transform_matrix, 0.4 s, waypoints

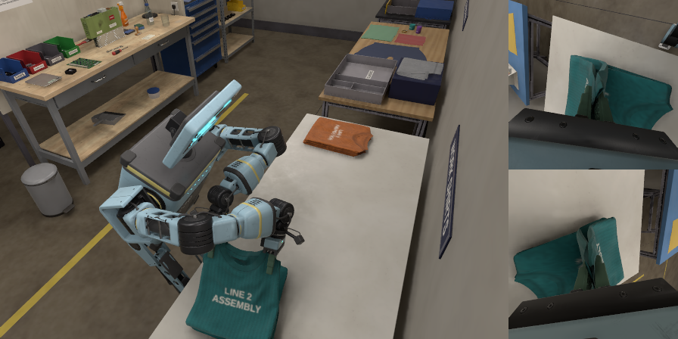R 530 -183 995, 5 -54 -84, 6 -84 54, 8. L 315 -203 997, 4 -56 -83, -7 83 -56, 8. Base. Camera 793 -824 2013, -33 69 -64, 91 40 -3
right matrix: 0.997 0.060 0.047 0.530 0.076 -0.839 -0.539 -0.183 0.007 0.541 -0.841 0.995; gripper: 0.008
left matrix: -0.997 -0.069 0.040 0.315 -0.080 0.827 -0.556 -0.203 0.005 -0.557 -0.830 0.997; gripper: 0.008
base: 0.000 0.000 0.000

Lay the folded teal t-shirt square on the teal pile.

right matrix: 0.997 0.051 0.059 0.523 0.079 -0.670 -0.738 -0.118 0.002 0.740 -0.672 0.918; gripper: 0.006
left matrix: -0.996 -0.059 0.063 0.311 -0.086 0.649 -0.756 -0.137 0.003 -0.759 -0.651 0.922; gripper: 0.006
